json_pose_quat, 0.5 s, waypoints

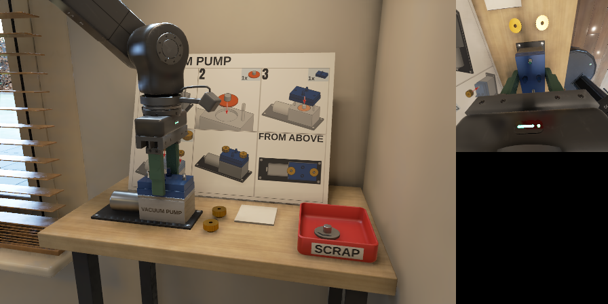R 554 -72 70, 0 1 -100, -80 -60 0, 53. Camera 276 -573 273, 62 74 -26, 76 -64 0
{"arm": {"position": [0.554, -0.072, 0.070], "rotation": [0.003, -0.894, 0.449, 0.001], "gripper": 0.053}}

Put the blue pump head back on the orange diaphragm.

{"arm": {"position": [0.554, -0.073, 0.070], "rotation": [0.001, -0.894, 0.449, 0.001], "gripper": 0.064}}
